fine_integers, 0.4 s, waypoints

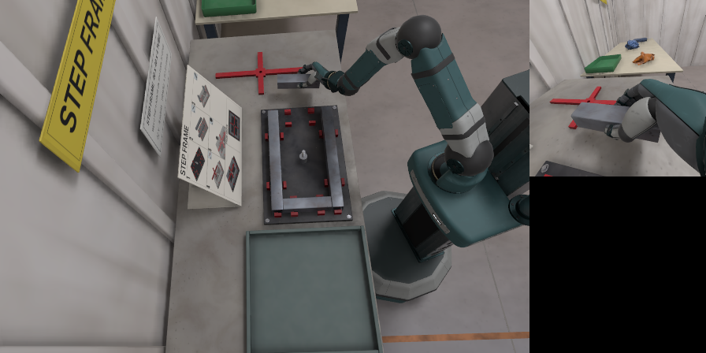R 312 -568 942, 69 -32 -65, -42 -91 0, 34, tips 14 25 124, 20 73 125, 3 74 125. Base. Camera 669 276 2040, -8 -42 -90, -94 33 -7
31198,-56835,94244,26388,-5795,12164,3426,1402,2454,12406,2023,7310,12497,335,7450,12525,0,0,0

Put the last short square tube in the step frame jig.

33427,-50578,96186,26517,-4940,12697,1963,1843,5307,11489,2009,5525,12026,397,6441,12263,0,0,-2
